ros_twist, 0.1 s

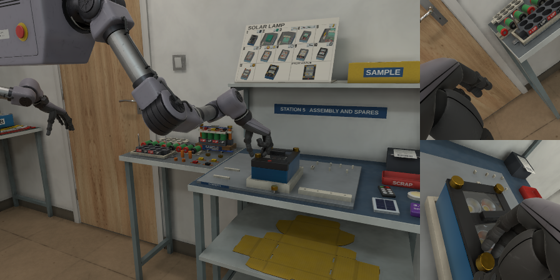R 422 -532 130, -1 0 -100, 70 -72 0, 27, tips 15 26 124, 22 68 125, 5 68 126, -11 40 66, -27 38 59. L 275 360 178, 0 0 -100, -100 0 0, 96, tips 15 12 123, 26 -105 124, 5 -106 125, -16 -106 122, -40 -102 103. Base. Camera -634 -919 451, 85 47 -23, 48 -88 -3

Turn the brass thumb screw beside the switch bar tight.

right_twist: {linear: {x: 0.000, y: 0.000, z: 0.000}, angular: {x: 0.02, y: -0.01, z: 1.94}}
right_gripper: {position: 0.027}
right_thumb: {thumb_x: 0.000, thumb_y: 0.000, thumb_z: 0.000}
right_index: {index_x: 0.000, index_y: 0.000, index_z: 0.000}
right_middle: {middle_x: 0.000, middle_y: 0.000, middle_z: 0.000}
right_ring: {ring_x: 0.000, ring_y: 0.000, ring_z: 0.000}
right_little: {little_x: 0.000, little_y: 0.000, little_z: 0.000}
left_twist: {linear: {x: 0.000, y: 0.000, z: 0.000}, angular: {x: 0.00, y: 0.00, z: 0.00}}
left_gripper: {position: 0.096}
left_thumb: {thumb_x: 0.000, thumb_y: 0.000, thumb_z: 0.000}
left_index: {index_x: 0.000, index_y: 0.000, index_z: 0.000}
left_middle: {middle_x: 0.000, middle_y: 0.000, middle_z: 0.000}
left_ring: {ring_x: 0.000, ring_y: 0.000, ring_z: 0.000}
left_little: {little_x: 0.000, little_y: 0.000, little_z: 0.000}
cmd_vel: {linear: {x: 0.000, y: 0.000}, angular: {z: 0.00}}
